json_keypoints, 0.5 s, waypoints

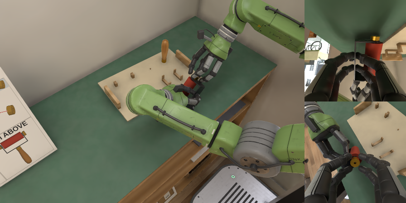R 430 46 113, 8 58 -81, 82 -50 -28, 15, tips 19 -15 147, 18 16 147, -18 16 147, -18 -15 147. L 394 102 63, -9 -81 -57, 99 -12 1, 0, tips 18 5 146, 18 -7 145, -18 -7 146, -18 5 146. Base. Camera 118 552 712, 44 -41 -80, -67 -74 1
{"right": {"points": [419.9, -23.8, 209.8, 415.7, 54.9, 117.7, 444.4, 37.3, 108.0], "thumb": [18.8, -15.3, 146.9], "index": [18.4, 15.7, 146.7], "middle": [-18.4, 15.5, 146.9], "ring": [-18.4, -15.1, 146.7]}, "left": {"points": [404.7, 199.9, 131.5, 403.8, 101.1, 62.7, 384.0, 103.4, 62.5], "thumb": [17.6, 5.4, 146.0], "index": [18.4, -7.0, 145.3], "middle": [-18.4, -6.9, 146.2], "ring": [-18.4, 5.5, 145.9]}, "base": [0.0, 0.0, 0.000]}

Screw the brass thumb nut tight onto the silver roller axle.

{"right": {"points": [419.8, -24.7, 212.7, 413.0, 43.9, 112.9, 447.7, 46.0, 118.2], "thumb": [18.8, -15.4, 146.9], "index": [18.4, 16.1, 146.7], "middle": [-18.4, 16.0, 147.1], "ring": [-18.4, -15.4, 147.2]}, "left": {"points": [405.0, 200.0, 130.8, 403.9, 100.9, 62.4, 384.1, 103.2, 62.2], "thumb": [17.1, -17.7, 132.8], "index": [19.4, 26.0, 123.3], "middle": [-17.4, 29.0, 121.3], "ring": [-17.4, -26.6, 124.8]}, "base": [0.0, 0.1, 0.000]}
